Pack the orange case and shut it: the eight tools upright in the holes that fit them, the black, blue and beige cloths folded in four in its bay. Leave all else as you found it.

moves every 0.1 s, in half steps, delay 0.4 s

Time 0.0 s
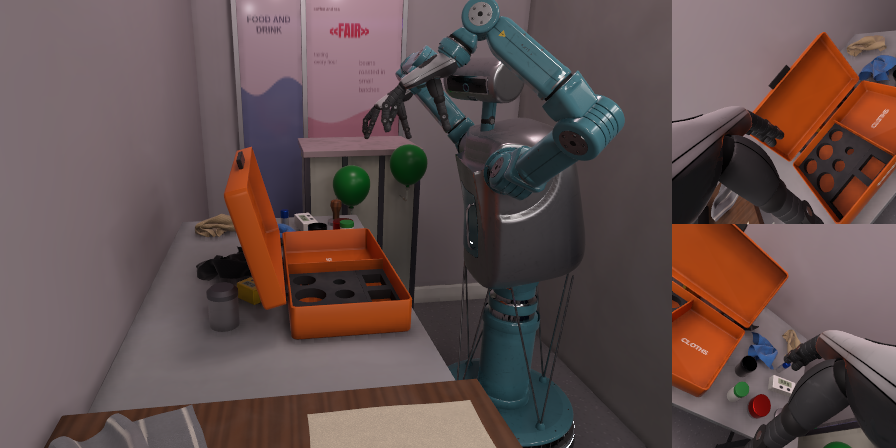C518 R538549606500600500400500505096t515488623i521606624m504606625e564511678 L542530502500600500600500495096t515512623i521394624m504394625e617528480

hold
E490504
E465515
E432528
E403540
E388547
E391546
E412537
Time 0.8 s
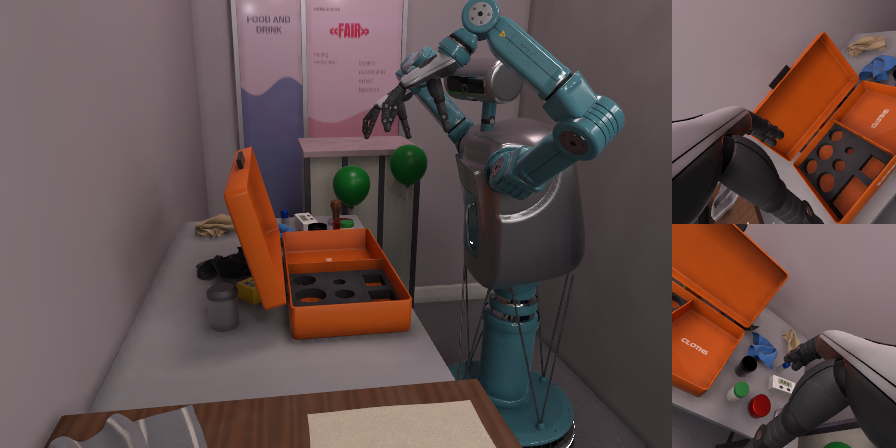C518 R538549606500600500400500505096t515488623i521606624m504606625e564511678 L542530502500600500600500495096t515512623i521394624m504394625e617528480

E446523
hold
hold
hold
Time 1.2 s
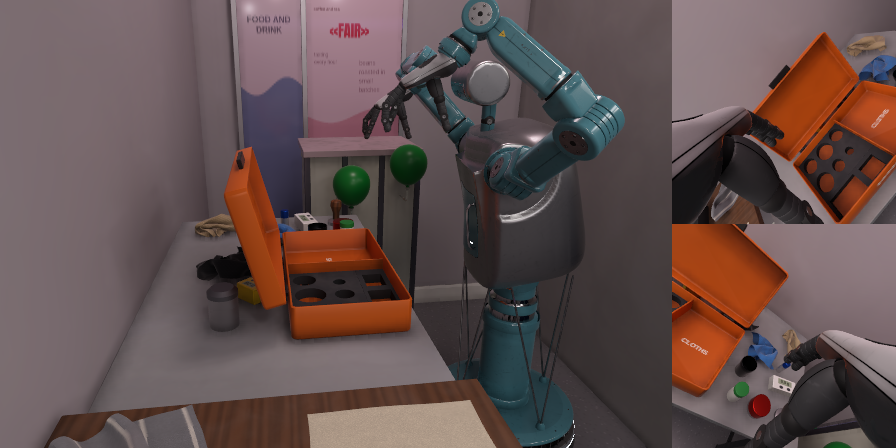C518 R538549606500600500400500505096t515488623i521606624m504606625e564511678 L542530502500600500600500495096t515512623i521394624m504394625e617528480

hold
hold
hold
E501500
